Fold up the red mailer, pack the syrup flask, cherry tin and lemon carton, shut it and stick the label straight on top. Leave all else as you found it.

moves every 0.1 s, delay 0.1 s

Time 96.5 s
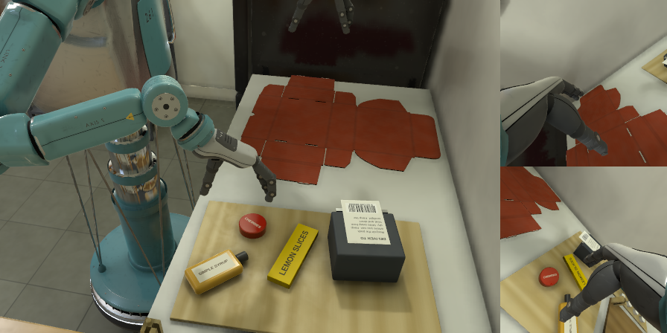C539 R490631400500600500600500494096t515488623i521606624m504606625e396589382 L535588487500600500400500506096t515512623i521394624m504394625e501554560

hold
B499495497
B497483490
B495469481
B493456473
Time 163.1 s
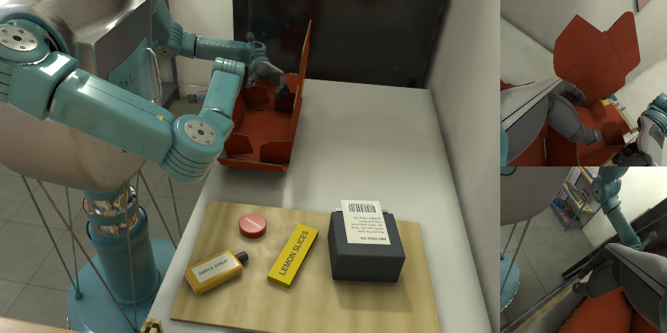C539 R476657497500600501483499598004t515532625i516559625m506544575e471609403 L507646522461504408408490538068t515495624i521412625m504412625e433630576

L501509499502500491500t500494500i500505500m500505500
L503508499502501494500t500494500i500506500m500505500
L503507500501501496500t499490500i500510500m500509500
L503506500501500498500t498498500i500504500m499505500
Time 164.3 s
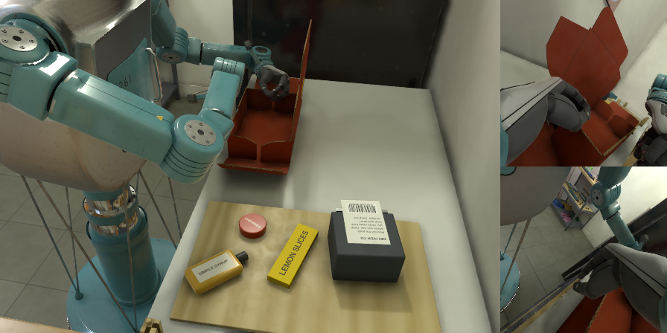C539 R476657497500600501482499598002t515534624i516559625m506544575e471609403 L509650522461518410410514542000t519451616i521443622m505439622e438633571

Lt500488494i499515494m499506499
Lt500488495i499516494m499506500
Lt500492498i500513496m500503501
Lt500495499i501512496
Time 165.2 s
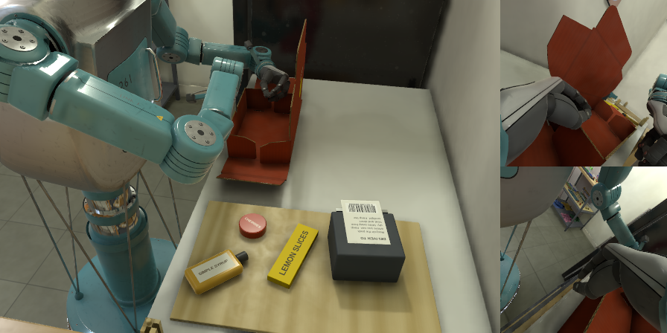C539 R476657497500600501482499598002t515534624i516559625m506544575e471609403 L509650522461518410410514542000t517453620i521443625m505444624e438633571

R487479468 Lt498508503m499498501
R493476459 Lt498508502i501499500
R498477456499501500500t500501500i500499500 Li500498500
R511482458499504500500t500502500i500498500 Lt497506501
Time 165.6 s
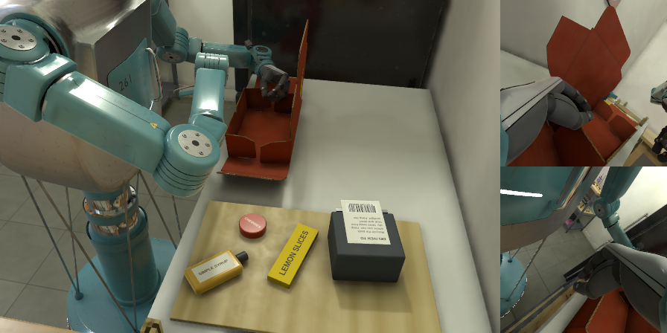C539 R468648485500600501483499598002t515534624i516559625m506544575e470607390 L510650522461518410410514542003t518459623i521442624m504440625e438633571

R526488462500508501500t501512496i501489496m500500498
R539495469500511501500t500501500i500499500m500500499 Lt497506501i500499501
R546500475499513500500t501509497i501492497m500500498 L498506499499500501500
R549502479499513500500t500495502i499505502m500500501
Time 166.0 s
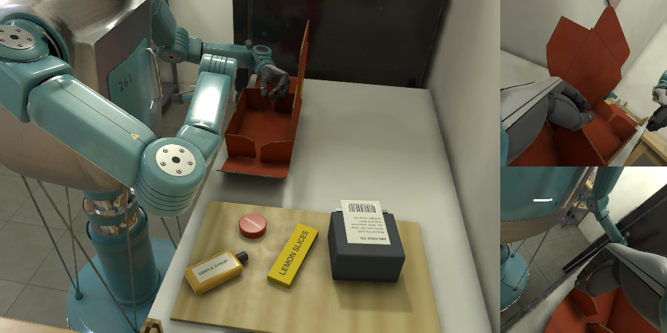C539 R478642469500600501493499600000t515540623i517553623m506544573e466602375 L510650522461519410410513542006t519461623i521440625m504440625e438633571

R548503480500513500500t500499500i500501500e499493492
R546507482500513500500m500500498 Lt496505501
R541512485500512500500i500500501m499500500 Lm500499500
R527521492500508500500t501508498i501494498m500500498
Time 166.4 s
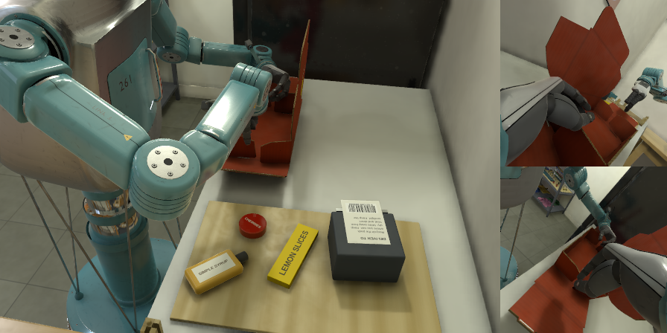C539 R498644460500600500513500599000t515539623i517554624m506544574e465600372 L510650522460519410410514542006t519461623i521440625m504440625e438633571

R513529501t501515495i502486494m500500497
R506527511t501515495i502486494
R504518519t499495502i499505502m500500502
R505509523t499493502i499506502m500499503 L498506500
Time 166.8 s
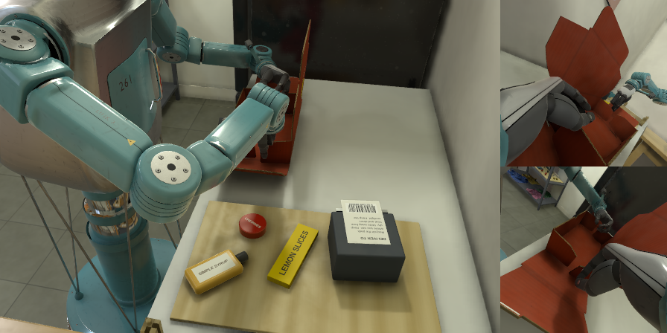C539 R506654459499600501520500598000t515542622i517552624m506544570e465604375 L510650522460519410410514542007t519461623i521440625m505439625e438633571

R505502523i499506502
R501493507t500497501i499503501m500500502
R497481489i500501500m500501502
R496470477
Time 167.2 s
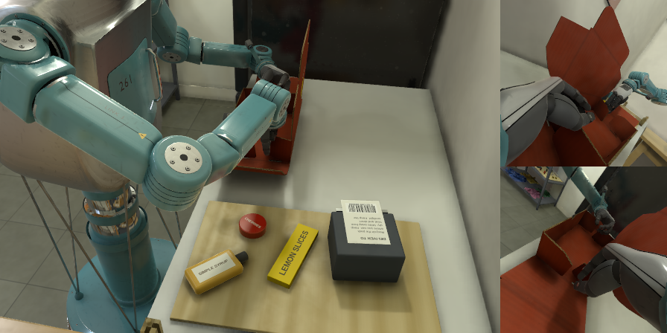C539 R507655467500600500519500598000t514536624i516558626m506543573e467605382 L510650522460519410410514542007t519461623i521440625m505439625e438633571

R496464474t501499500
R494462473501500500500i500501500e492480471
R491463471504500499500e487482468
R487477469509500498500m500500499
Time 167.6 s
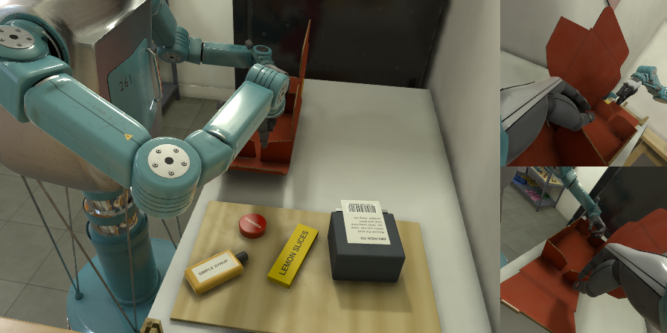C539 R505643458500600501520499598000t515536625i516558626m506544575e465598371 L510650522460519410410514542007t519462623i521440625m505439625e438633571

R484493469514500498500i500499500
R483502469517500498500t500501500
R483504470517500497500
R486504475515500497500
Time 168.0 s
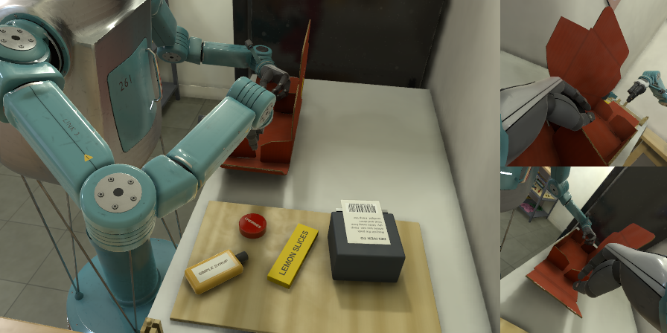C539 R499635445504599517520483597001t515535624i516558626m506544574e450600355 L510650522460519410410514542007t519462623i521440625m505439625e438633571

R489504481512500498500
R494503489507500499500
hold
R500500500
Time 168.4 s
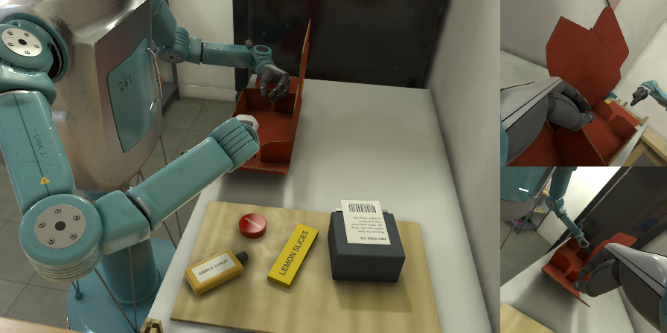C539 R494636435508593537519462591000t515536624i516558626m506544574e436603347 L510650522460519410410514542007t519462623i521440625m505439625e438633571

hold
R500501500
R500512499
R500524497
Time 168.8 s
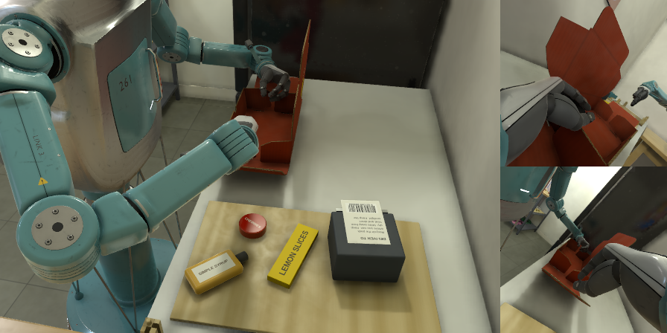C539 R494636435508593537518462591000t515536624i516558626m506544574e436603347 L510650522460519410410514542007t519462623i521440625m505439625e438633571

R499531495
R499532495
R499531495e495509503
R499528495500500500500e496508503
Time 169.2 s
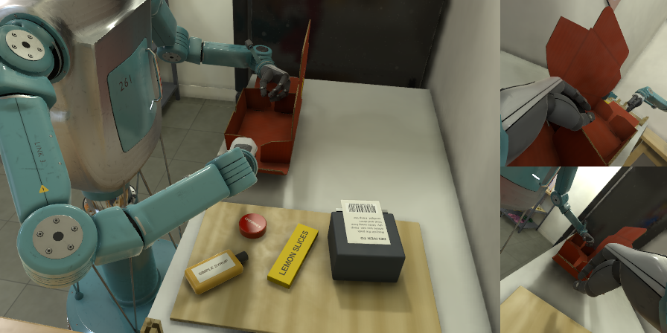C539 R493649433507593537518462591000t515536624i516558626m506544574e433608348 L510650522460519410410514542007t519462623i521440625m505439625e438633571

R500518497e497505502
R500507499
hold
hold
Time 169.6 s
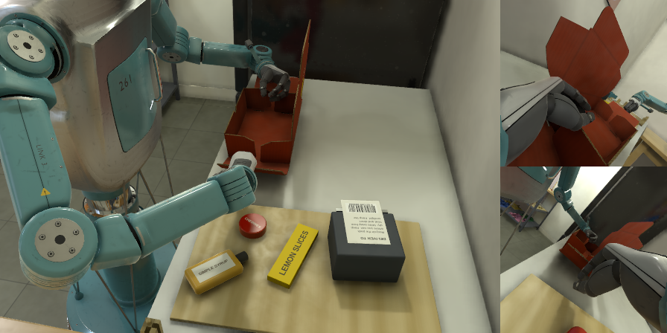C539 R493656432507593537518462591000t515536624i516558626m506544574e432610349 L510650522460519410410514542007t519462623i521440625m505439625e438633571

hold
hold
R501499501
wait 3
R503500511501500500500t499495500i499505500
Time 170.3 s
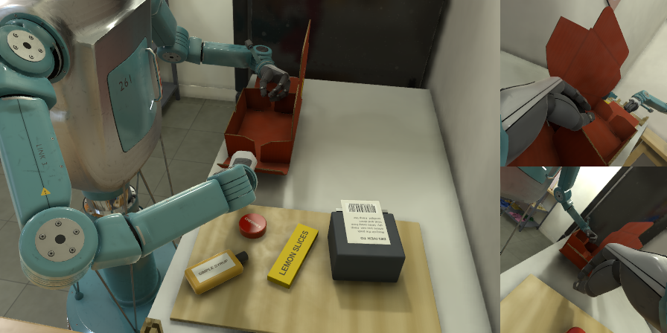C539 R493655432508593537518462591000t515536624i516558626m506544574e432610349 L510650522460519410410514542007t519462623i521440625m505439625e438633571

R505498522503500500500t500497500i500503500
R505493526507500499500t500492500i499507500
R505488524510500498500t500498500i499504500
R505487524511500498500t500494500i499510500m500499500
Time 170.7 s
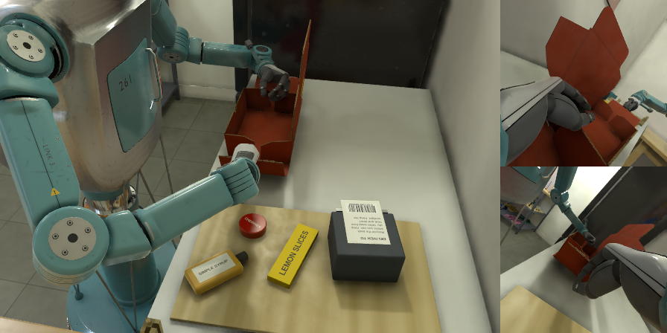C539 R495654439508590542518457589005t515532625i516560625m506544574e435613353 L510650522460519410410514542007t519462623i521440625m505439625e438633571

R505488525511500498500t500499500i500506500
R505491525511500497500t500494500i500511500
R505494525512500497500t500498500i500506500
R505499524513500497500t500492500i500510500
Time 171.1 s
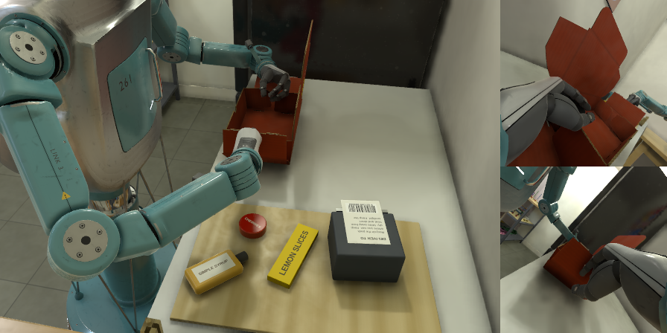C539 R496649449511583554516444582012t515528625i515567625m506543574e436619358 L510650522460519410410514542008t519462623i521440625m505438625e438633571

R505503523513500498500t500489500i500515499
R504505522510500498500t500486500i500519499e500517520
R504504522t500497500i500508500
R505502522496500501500t500497500i500506500
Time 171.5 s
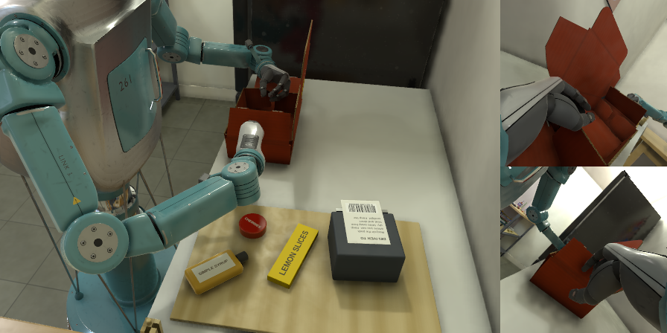C539 R499648460514570570514429569031t515517625i515583625m506543574e435628367 L510650522460519410410514542008t519462623i521440625m505438625e438633571

R505500522490500502500t500501500i500499501
R504500521485500503500i500494501
R504500521483500503500
R504501518484501503500
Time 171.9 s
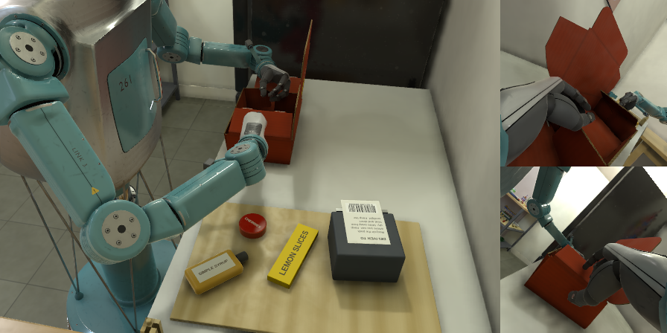C539 R500649468512576564515435575035t515515625i515587625m506543574e445623370 L510650522460519410410514542008t519462623i521440625m505438625e438633571

R503502514486501503500i500495500
R502502507491500502500t500506499i500494499
R501501502t501516497i501485498m500500497
Rt501515498i501488499
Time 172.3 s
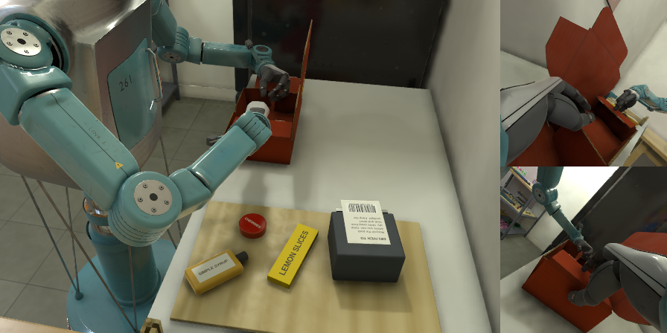C539 R501649474509589545517454587030t515516624i515579625m506543574e456614372 L510650522460519410410514542008t519462623i521440625m505438625e438633571

Rt501509499i501493500m500500497
R500500502t500505499i500501500m500500497
Rt500504500i500501500m500500497
R500502504495500501500t500502500m500500499e509490503
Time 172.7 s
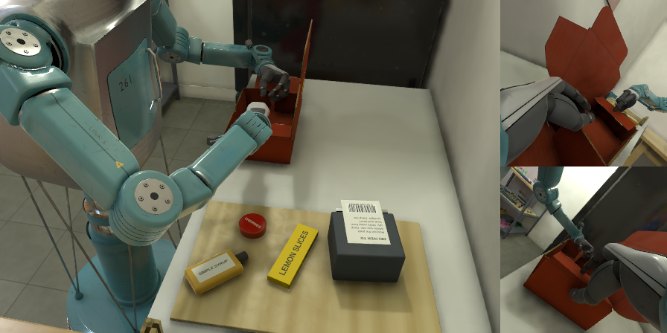C539 R501650474509589545517455587023t515520624i516572625m506543570e456613372 L510650522460519410410514542008t519462623i521440625m505438625e438633571

R500504505488500503500t500500501i499502500m500500505
R501505505484500503500t501505500i500497500m500500505
R501508503484500503500t501508499i500495500m500501501
R501508501487500503500
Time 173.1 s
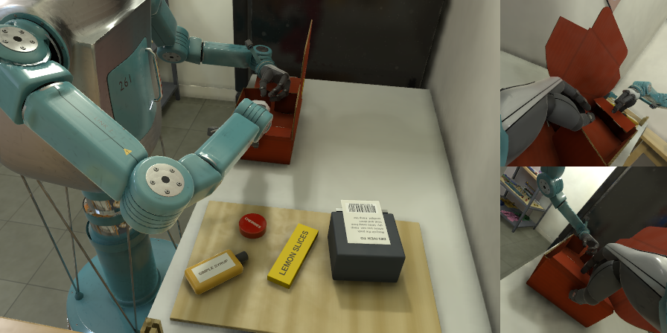C539 R501650474507594534518465592025t515518625i515574625m506543572e462608374 L510650522460519410410514542008t519462623i521440625m505438625e438633571

R500508500491500502500t500508499i500495500
R500507499495500501500i500495499m500500499
R500506498t500506499i500495499
R500505498499500501500t500506499i500495499
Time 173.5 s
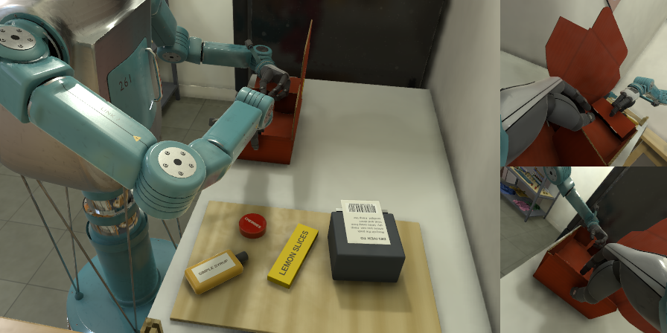C539 R501653474504598518519482596018t515524624i515569625m506544571e466605377 L510650522460519410410514542008t519462623i521440625m505438625e439633571

R499504498498500501500
R499504497i501495499
R500503497499500500500t500505499i501494499
R499504496t501505499i501493499m500500499
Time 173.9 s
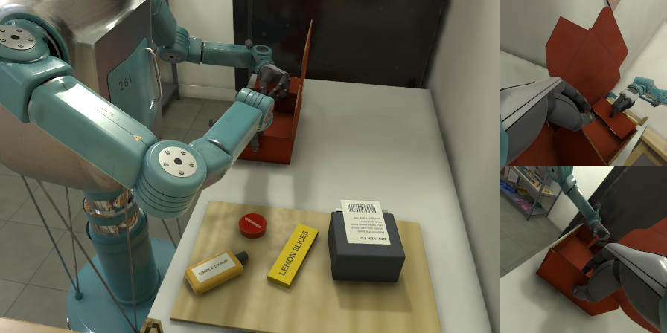C539 R501655473503599516519484597014t515527623i515567624m506544571e466604377 L510650522460519410410514542008t519462623i521440625m505438625e439633571

R499504495
Rt501505499i501492498
Rt500506499i501491498
R500504497t500507499i501490498
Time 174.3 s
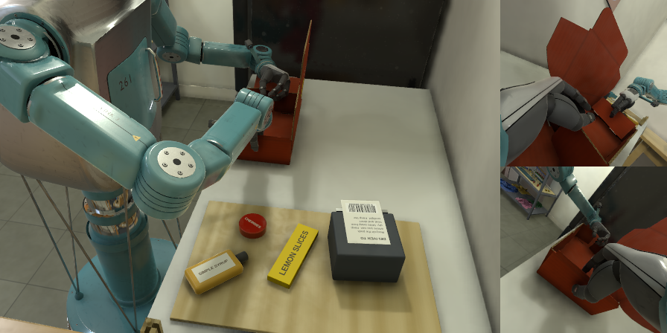C539 R501655472504599516519484597012t515529623i516567625m506545570e465604377 L509650522460519410411514542008t519462623i521440625m505439625e438633571

hold
Rt501507499i501490498m500499499
Rt501508498i501489497
hold
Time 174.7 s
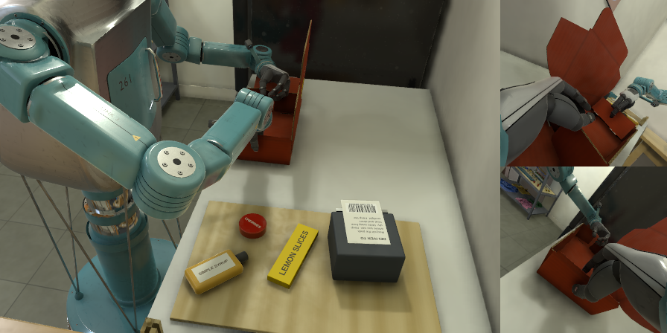C539 R501655472504599515519484597011t515530624i516566625m506545569e465604377 L510650522460519410410514542008t519462623i521440625m505439625e438633571

R500507497
R500511497i502488497
R500514497t501509498i502488497m500499499
R500517497t501511497m500499499
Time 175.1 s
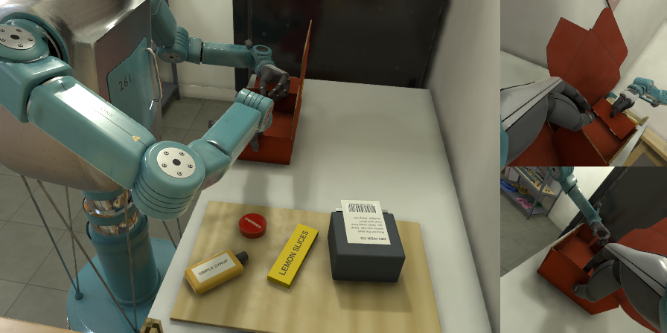C539 R501655472504599516519484597010t515530623i515565625m506545567e465605377 L509650522460519410410514542008t519462623i521440625m505439625e438633571

R499518496t501513497i501488497m500499499
R499519496t501513497m500499499
R499519495t501512497i501490497
Ri501491498
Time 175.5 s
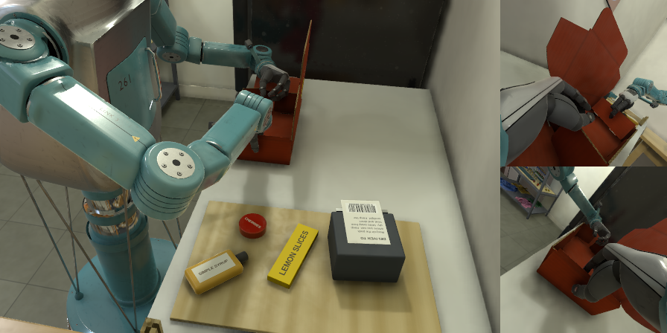C539 R501656472505599516519484597011t515529624i516563624m506547565e465605377 L509650522460519410411514542008t519462623i521440625m505439625e439633571

R499518495t501512497i501492498m500498500
Ri501493498
Rt501512497
R499519495
R499521494
R499522494
hold
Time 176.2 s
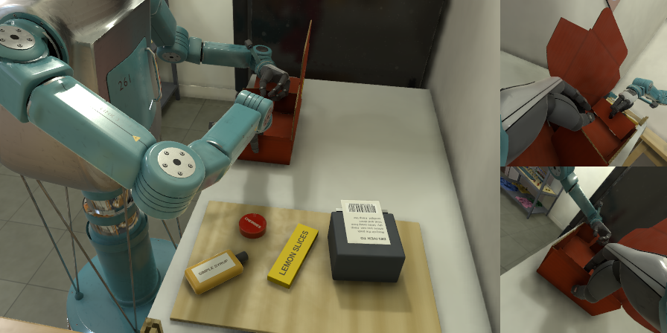C539 R501656473505599515519484597012t515527624i516561624m506548563e465605378 L509650522460519410411514542008t518462623i521440625m505439625e439633571

hold
R499517494t501516496i502491497m500497500
R498511494t502527491i503481492m500497501
R499507494t503529490i504478491
R499503495t503529490i504478491
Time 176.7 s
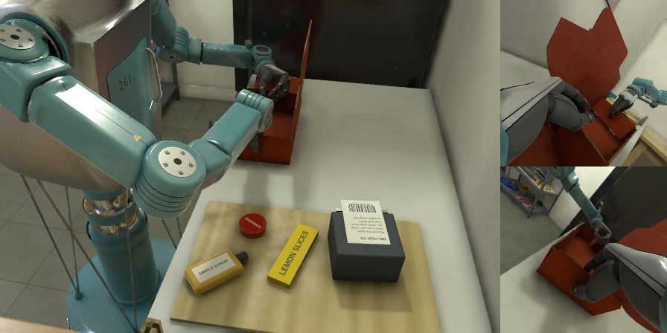C539 R501656473504599514519485597011t515528624i516561623m506547563e466605378 L509650522460519410411514543008t519462623i521440625m505439625e439633571

R499502496t503529489i504476490
R499501497t503529488i503473488
Rt503530487i505471487
Rt503532487i505470486
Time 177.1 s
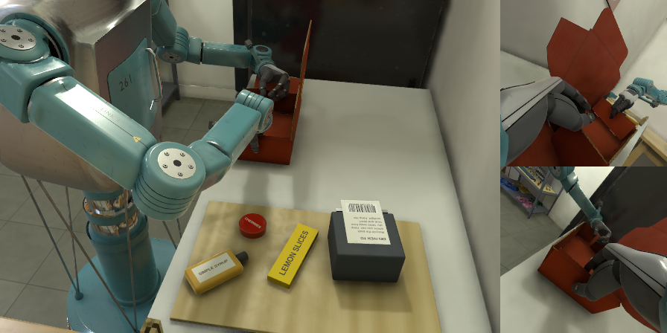C539 R501656472504599515519485597008t516531624i516561624m506546563e465605377 L509650522460519410411514542008t518463623i521440625m505439625e438633571

Rt503533486i505470485m500499500
hold
hold
R500505499t503527489i504476489m500499500
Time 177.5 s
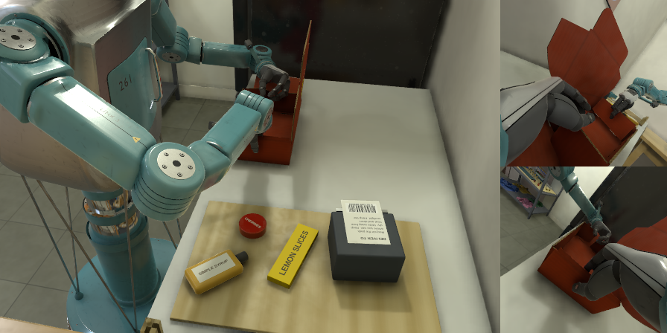C539 R501656471504599515519485597007t515532624i516560624m506546563e465605377 L509650522460519410410514542009t518463624i521440625m505439625e438633571

R500508499t502521492i503481492
R500512499t501518494i502484494
R500516498t501515495i502487495e498505500
R499519498t501514496i501489497
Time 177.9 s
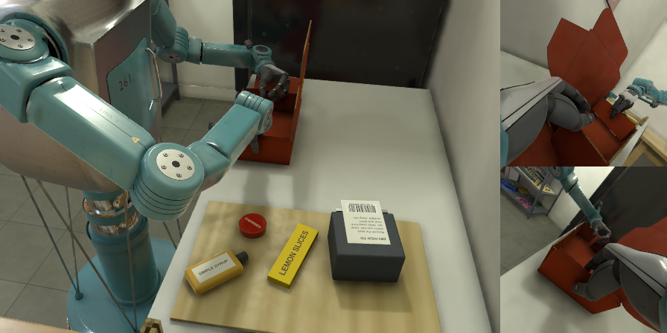C539 R501656472504599515519484597008t515531624i516560624m506546562e465605377 L509650522460519410410514542008t518463624i521440625m505439625e438633571

R499521498t501513496i502491497
R499521497t500513497i501492498
Rt501512497i501494498
hold
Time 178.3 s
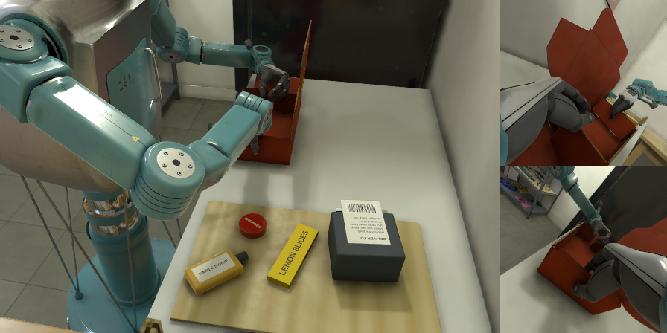C539 R501656472505599516519484597009t516529624i516559624m506546560e465605377 L509650522460519410411514542008t518463623i521440625m505439625e439633571

hold
R499522496t500512498i500495499
Ri500496499
R499523496
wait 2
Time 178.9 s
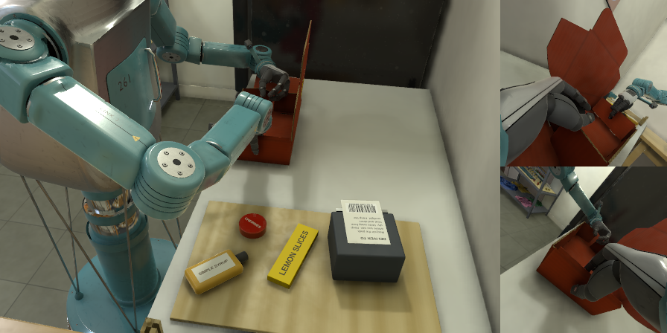C539 R501657472505599515519484597010t516527625i516559624m506546560e465605377 L509650522460519410411514542008t518462623i521440625m505439625e439633571

R498516494505500502500t501516496i501493498m500499504
R498510494509500501500t502527491i503483493m500499505
R499506494508501501500t504537484i506472486
R499503496t504537484m500498502
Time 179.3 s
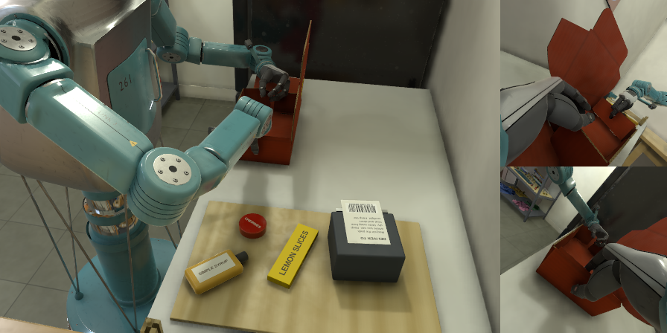C539 R501656472506597522519478596009t515528625i516558624m506547562e464606375 L509650522460519410411514542008t518463623i521440625m505439625e438633571

R499502497t504538483i506472485m500498501
R499501497
hold
Ri505474486
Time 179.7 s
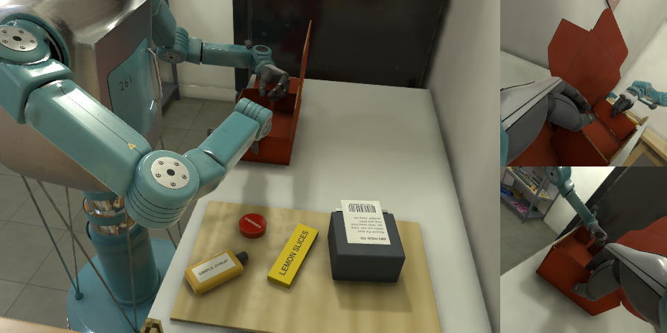C539 R501656471505597522519477595007t515530625i516556624m506547562e463607374 L509650522460519410410514542009t518463624i521440625m505439625e438633571

hold
hold
R500504500498500501500
R500507500495500502500
R500509500496500502500
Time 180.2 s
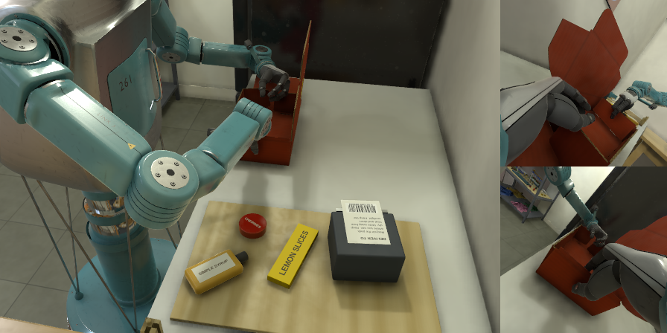C539 R501656471505598521519478596007t515530625i517556624m506547562e463606375 L509650522461519410410514542009t518464624i521440625m505439625e438633571

R500511499
R500513499
R500514499
hold
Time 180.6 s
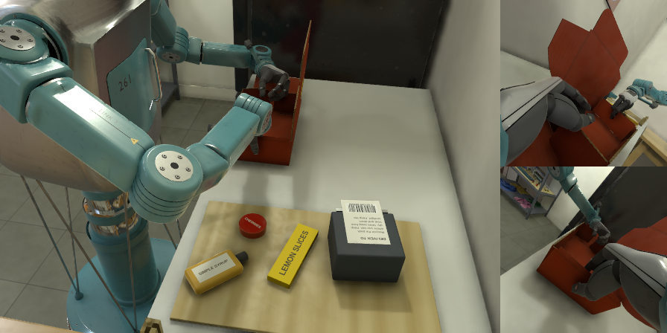C539 R501656471505598517519483597006t515530624i517555623m507546561e465606376 L509650522460519410410514542009t518463624i521440625m505439625e438633571

hold
R499518498
R499521498
R499521498
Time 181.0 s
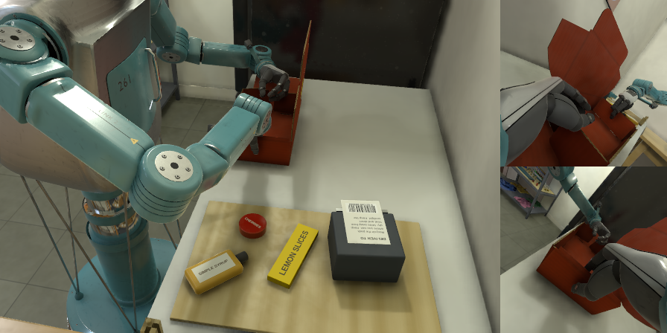C539 R501656472506598517519482597006t516529625i517554623m507546561e465606376 L509650522460519410411514542009t518463624i521440625m505439625e438633571

hold
R499521498
hold
Rt503535485i504479488m500499502
Rt503530488i503483491
R499522498t502527490i502486493
Rt502525491i502488495
R499523497t502524492i502490496
